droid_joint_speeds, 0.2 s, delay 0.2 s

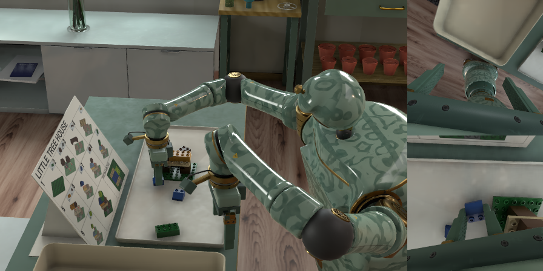R joints 98 63 -85 95 -128 107 -2, 546 -379 828, 0 0 -100, -1 -100 0, 30. L joints 143 39 -99 106 162 -118 107, 463 163 1059, 0 0 -100, 0 -100 0, 110. Torso joints 190. Base. Camera 720 1307 2002, -16 -84 -52, -98 18 1

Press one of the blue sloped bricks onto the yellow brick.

[0.33, 0.32, 0.02, 0.17, -0.05, 0.46, 0.00, 1.00, 0.00, -0.01, 0.00, 0.00, 0.00, 0.00, 0.00, 0.00, 0.000, 0.000, 0.000, 0.00]
